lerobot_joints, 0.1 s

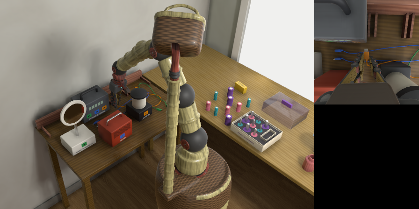R joints -7 25 3 108 4 35 -8, 627 83 871, 16 6 -99, 20 -98 -3, 16. Torso joints 99. Base. Camera -784 827 2221, 61 -45 -65, -58 -81 2
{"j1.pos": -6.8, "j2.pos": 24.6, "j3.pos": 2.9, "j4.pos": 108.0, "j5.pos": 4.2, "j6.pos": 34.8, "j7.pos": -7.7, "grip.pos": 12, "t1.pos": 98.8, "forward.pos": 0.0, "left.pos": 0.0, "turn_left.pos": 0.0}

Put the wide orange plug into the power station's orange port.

{"j1.pos": -9.0, "j2.pos": 30.4, "j3.pos": 2.3, "j4.pos": 102.3, "j5.pos": 6.7, "j6.pos": 43.4, "j7.pos": -4.6, "grip.pos": 7, "t1.pos": 99.5, "forward.pos": 0.0, "left.pos": -0.2, "turn_left.pos": 0.0}
